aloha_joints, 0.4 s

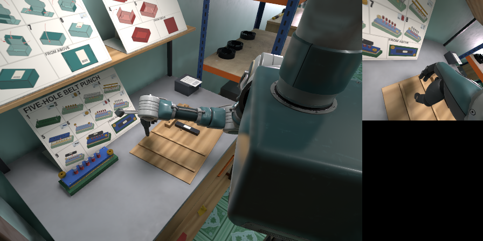R joints 5 35 -13 112 -2 -100 79, 458 -332 106, 1 0 -100, 44 -90 1, 41, tips 15 18 125, 24 74 126, 6 74 125, -10 40 66, -22 39 59. Torso joints 814. Base. Camera 141 264 736, 20 -73 -66, -96 -29 3
[0.082, 0.606, -0.230, 1.951, -0.035, -1.744, 1.379, 0.42, 0.015, 0.018, 0.125, 0.024, 0.074, 0.126, 0.006, 0.074, 0.125, -0.010, 0.040, 0.066, -0.022, 0.039, 0.059, 0.814, 0.000, 0.000, 0.000]

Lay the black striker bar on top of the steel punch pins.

[-0.076, 0.635, -0.050, 1.964, -0.023, -1.809, 1.535, 0.42, 0.015, 0.019, 0.125, 0.024, 0.075, 0.125, 0.006, 0.074, 0.125, -0.010, 0.041, 0.066, -0.022, 0.039, 0.059, 0.814, 0.000, 0.000, 0.000]
